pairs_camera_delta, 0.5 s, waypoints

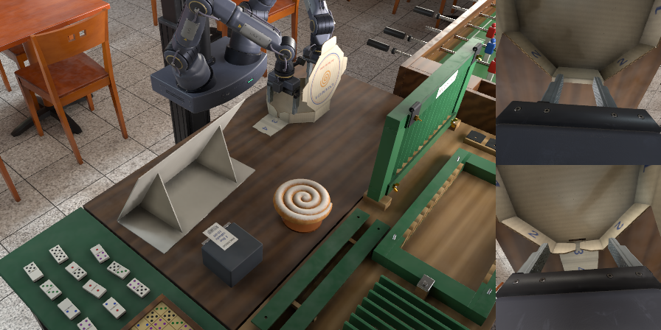R 126 -220 1698, 0 73 68, 75 44 -49, 101. L 264 -337 1819, 0 74 67, -76 -44 48, 50. Base. Camera 1046, 0 -74 -68

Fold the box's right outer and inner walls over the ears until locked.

R: position x=-36 y=+36 z=-18 rotation rx=+5.8 ry=+2.6 rz=-4.2 grip=+3 | L: position x=+1 y=+6 z=+6 rotation rx=+0.1 ry=+0.0 rz=-0.1 | base forward=+0 left=+0 turn_left=+0.0
